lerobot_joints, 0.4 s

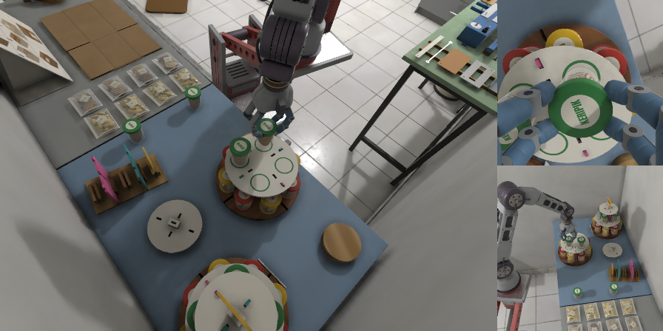R joints 46 19 114 0 46 -126, 623 -346 987, 1 0 -100, 17 99 0, 40, tips 19 -28 146, 18 29 146, -18 28 146, -18 -28 146. Torso joints 399. Base. Camera 971 -628 1543, -41 28 -87, 47 88 7
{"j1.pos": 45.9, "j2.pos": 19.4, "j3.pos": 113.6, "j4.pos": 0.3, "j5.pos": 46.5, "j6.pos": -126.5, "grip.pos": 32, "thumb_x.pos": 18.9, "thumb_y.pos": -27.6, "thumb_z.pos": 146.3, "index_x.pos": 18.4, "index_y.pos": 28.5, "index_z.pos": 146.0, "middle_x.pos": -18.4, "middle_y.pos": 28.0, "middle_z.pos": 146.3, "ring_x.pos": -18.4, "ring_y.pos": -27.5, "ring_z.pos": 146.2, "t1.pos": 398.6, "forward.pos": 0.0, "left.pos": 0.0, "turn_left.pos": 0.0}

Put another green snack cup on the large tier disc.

{"j1.pos": 45.9, "j2.pos": 20.7, "j3.pos": 114.6, "j4.pos": 0.2, "j5.pos": 44.0, "j6.pos": -126.5, "grip.pos": 19, "thumb_x.pos": 18.4, "thumb_y.pos": -23.0, "thumb_z.pos": 144.7, "index_x.pos": 18.4, "index_y.pos": 21.1, "index_z.pos": 144.0, "middle_x.pos": -18.4, "middle_y.pos": 20.5, "middle_z.pos": 144.3, "ring_x.pos": -18.4, "ring_y.pos": -19.9, "ring_z.pos": 144.1, "t1.pos": 398.6, "forward.pos": -0.1, "left.pos": 0.1, "turn_left.pos": 0.0}
